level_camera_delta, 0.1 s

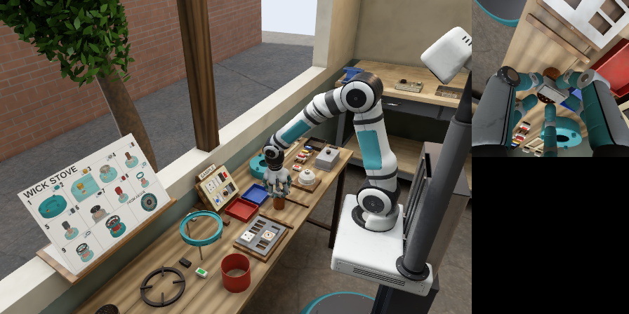R 137 915 1124, 11 98 14, -58 -5 81, 41, tips 0 -30 146, 25 -8 145, 18 24 147, -15 20 145, -26 -8 145. Base. Camera 1056, -3 54 84, 100 5 0

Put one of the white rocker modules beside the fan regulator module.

R478501448499499500483t500507498i495502498m494491496r503496498l505502498 B500500500
